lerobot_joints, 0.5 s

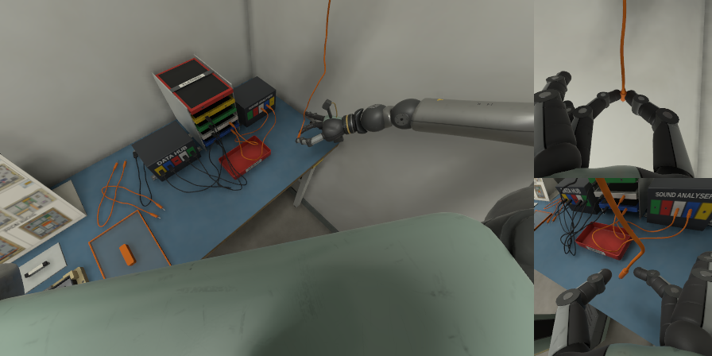R joints 89 71 -119 105 -12 22 162, 552 -224 128, 35 76 -55, 86 -49 -13, 31, tips 0 -26 145, 23 100 132, 0 23 146, -23 102 129. L joints 123 -1 -75 77 -68 -12 45, 589 -236 596, 65 -55 -52, 64 77 -1, 3, tips 0 11 144, 23 -78 145, 0 -9 146, -23 -84 143. Torso joints 790. Base. Camera 119 -15 659, 47 -9 -88, -19 -98 0
{"right_j1.pos": 88.8, "right_j2.pos": 71.5, "right_j3.pos": -119.1, "right_j4.pos": 105.4, "right_j5.pos": -11.5, "right_j6.pos": 22.1, "right_j7.pos": 162.1, "right_grip.pos": 25, "right_thumb_x.pos": 0.0, "right_thumb_y.pos": -25.6, "right_thumb_z.pos": 144.7, "right_index_x.pos": 23.0, "right_index_y.pos": 100.0, "right_index_z.pos": 131.5, "right_middle_x.pos": 0.0, "right_middle_y.pos": 23.1, "right_middle_z.pos": 146.3, "right_ring_x.pos": -23.0, "right_ring_y.pos": 102.3, "right_ring_z.pos": 129.5, "left_j1.pos": 122.9, "left_j2.pos": -0.9, "left_j3.pos": -74.7, "left_j4.pos": 77.2, "left_j5.pos": -67.8, "left_j6.pos": -11.6, "left_j7.pos": 45.3, "left_grip.pos": 2, "left_thumb_x.pos": 0.0, "left_thumb_y.pos": 11.4, "left_thumb_z.pos": 144.3, "left_index_x.pos": 23.0, "left_index_y.pos": -77.6, "left_index_z.pos": 144.7, "left_middle_x.pos": 0.0, "left_middle_y.pos": -9.1, "left_middle_z.pos": 146.4, "left_ring_x.pos": -23.0, "left_ring_y.pos": -83.5, "left_ring_z.pos": 143.4, "t1.pos": 790.4, "forward.pos": 0.0, "left.pos": 0.0, "turn_left.pos": 0.0}

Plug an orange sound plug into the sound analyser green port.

{"right_j1.pos": 87.0, "right_j2.pos": 69.5, "right_j3.pos": -117.6, "right_j4.pos": 100.8, "right_j5.pos": -11.5, "right_j6.pos": 29.6, "right_j7.pos": 168.8, "right_grip.pos": 20, "right_thumb_x.pos": 0.0, "right_thumb_y.pos": -22.6, "right_thumb_z.pos": 144.5, "right_index_x.pos": 23.0, "right_index_y.pos": 102.6, "right_index_z.pos": 128.9, "right_middle_x.pos": 0.0, "right_middle_y.pos": 19.4, "right_middle_z.pos": 146.2, "right_ring_x.pos": -23.0, "right_ring_y.pos": 102.2, "right_ring_z.pos": 128.9, "left_j1.pos": 122.9, "left_j2.pos": -0.9, "left_j3.pos": -74.7, "left_j4.pos": 77.2, "left_j5.pos": -67.8, "left_j6.pos": -11.6, "left_j7.pos": 45.3, "left_grip.pos": 0, "left_thumb_x.pos": 0.0, "left_thumb_y.pos": -1.6, "left_thumb_z.pos": 138.2, "left_index_x.pos": 23.0, "left_index_y.pos": -77.8, "left_index_z.pos": 144.5, "left_middle_x.pos": 0.0, "left_middle_y.pos": 13.9, "left_middle_z.pos": 134.4, "left_ring_x.pos": -23.0, "left_ring_y.pos": -87.9, "left_ring_z.pos": 139.5, "t1.pos": 790.4, "forward.pos": 0.1, "left.pos": 0.0, "turn_left.pos": 0.0}
